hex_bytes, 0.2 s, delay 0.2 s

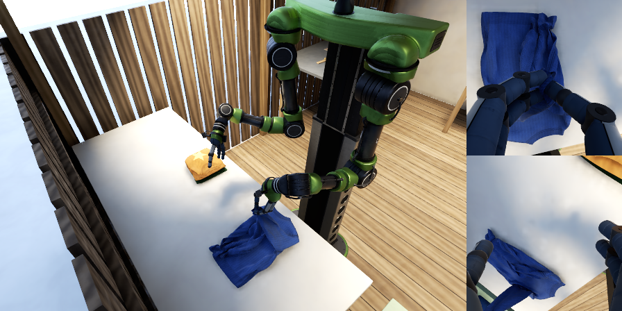R -136 931 1024, -14 92 -37, 32 40 86, 118, tips 0 -68 145, 12 67 146, -12 67 147. L 48 909 703, -46 89 -6, -45 -17 88, 0, tips 0 8 145, 12 -6 146, -12 -5 147. Base. Camera 1134, -4 66 75, 100 5 0

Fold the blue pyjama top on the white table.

8008008008008008000F68008008008008008008008008008618DA91E74E815872FFA800800800800800800800800800800800800
